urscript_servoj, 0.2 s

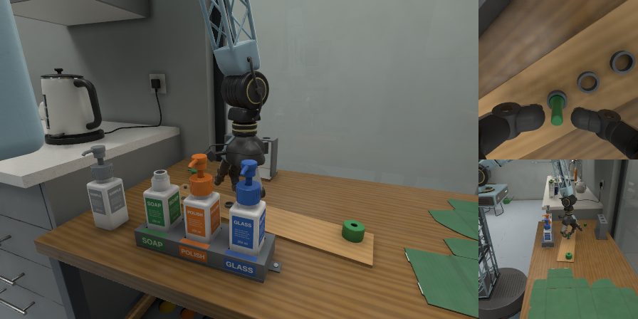R joints -9 56 -12 110 36 17 -78, 658 -13 39, 1 0 -100, 71 71 0, 26, tips 0 -26 158, 30 120 161, 0 23 160, -30 125 157. Torso joints 644. Base. Camera 130 -193 339, 89 33 -32, 35 -94 0
servoj([-0.1553, 0.9846, -0.2154, 1.9143, 0.6369, 0.3032, -1.3633])
rq_move(212)
set_thumb([0.000, -0.026, 0.158])
set_index([0.030, 0.120, 0.161])
set_middle([0.000, 0.023, 0.160])
set_ring([-0.030, 0.125, 0.157])
set_torso([0.644])
set_base([0.000, 0.000, 0.0000])

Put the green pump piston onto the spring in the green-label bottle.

servoj([-0.1550, 0.9858, -0.2147, 1.9144, 0.6427, 0.3010, -1.3690])
set_index([0.030, 0.123, 0.158])
set_ring([-0.030, 0.126, 0.157])
set_base([0.000, 0.000, 0.0001])
